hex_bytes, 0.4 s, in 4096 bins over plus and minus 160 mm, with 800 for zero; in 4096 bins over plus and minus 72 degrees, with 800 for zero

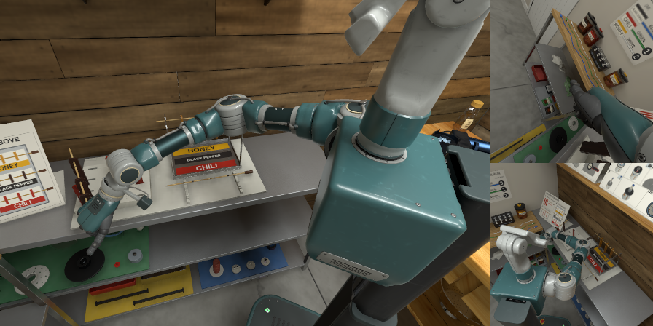R -344 650 399, -12 99 11, -63 1 -77, 0, tips 54 100 78, 23 47 56, 5 45 53, -12 42 47, -29 43 47. Base. Camera 760, 4 67 74, 100 -7 0

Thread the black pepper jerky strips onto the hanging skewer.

7F27FE7C08057FF7FFFFF800800800800800800800800800800800800800800800800800800
